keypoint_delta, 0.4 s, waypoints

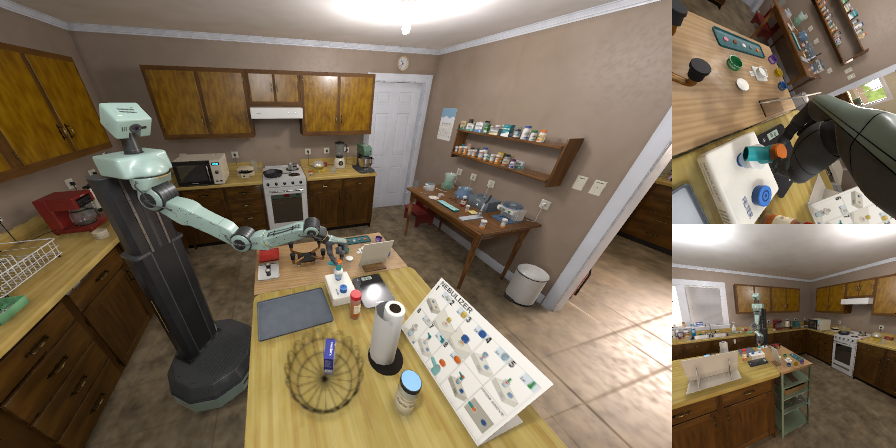R 22 723 916, 21 96 -20, 72 -1 69, 13, tips 17 32 148, 23 74 150, 8 54 75, -13 52 67. Base. Camera 1822, 1 49 87, 100 -1 0

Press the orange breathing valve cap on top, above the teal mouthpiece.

R500500502497500493503500499t499499500i500502500m500500500r500500500 B500500499
